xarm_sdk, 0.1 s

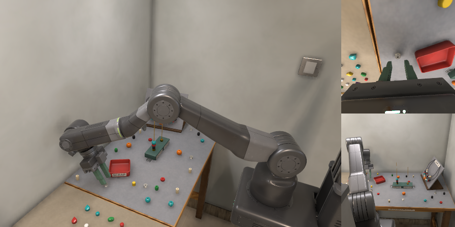R 671 176 42, -41 -7 -91, 18 -98 0, 32. Base. Camera 162 775 748, 33 -82 -47, -91 -40 5
arm.set_servo_cartesian([671.1, 176.0, 41.6, -179.9, 24.9, 10.4])
arm.set_gripper_position(246)
base.move(0.0, 0.0, 0.0)

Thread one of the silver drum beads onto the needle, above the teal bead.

arm.set_servo_cartesian([671.5, 175.8, 24.6, -179.9, 24.8, 10.4])
base.move(-0.2, 0.1, 0.0)
